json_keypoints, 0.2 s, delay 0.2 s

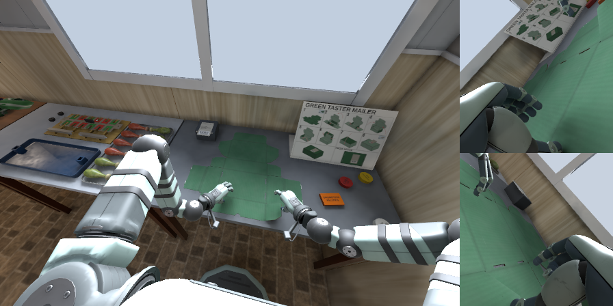R 450 -125 68, 36 21 -91, 78 47 41, 34, tips 9 6 104, 12 70 105, 5 37 62, -8 34 56. L 447 95 27, 37 -21 -91, -79 44 -42, 47, tips 11 -10 104, 18 -70 106, 4 -70 105, -10 -70 102. Base. Camera 129 14 698, 64 14 -76, 21 -98 0
{"right": {"points": [407.0, -149.7, 177.1, 428.5, -137.8, 56.6, 470.8, -112.1, 78.8], "thumb": [9.5, 6.4, 104.0], "index": [12.2, 69.8, 105.1], "middle": [5.3, 36.6, 62.1], "ring": [-8.3, 33.7, 55.6]}, "left": {"points": [403.0, 119.5, 136.2, 420.7, 109.1, 13.3, 473.9, 79.9, 41.7], "thumb": [11.4, -10.3, 104.3], "index": [17.6, -70.0, 105.6], "middle": [3.5, -69.8, 105.3], "ring": [-10.4, -70.5, 102.2]}, "base": [0.0, 0.0, 0.000]}

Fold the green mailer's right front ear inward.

{"right": {"points": [408.4, -155.8, 192.3, 433.3, -141.2, 73.7, 468.7, -119.8, 92.4], "thumb": [18.5, 15.4, 105.0], "middle": [5.3, 36.6, 62.0], "ring": [-8.4, 33.6, 55.1]}, "left": {"points": [402.8, 120.6, 131.7, 417.7, 111.5, 7.2, 476.9, 79.0, 39.1], "thumb": [15.3, -2.3, 104.3], "index": [17.6, -70.2, 105.6], "middle": [3.5, -69.9, 105.3], "ring": [-10.4, -70.3, 102.2]}, "base": [0.0, 0.2, 0.000]}
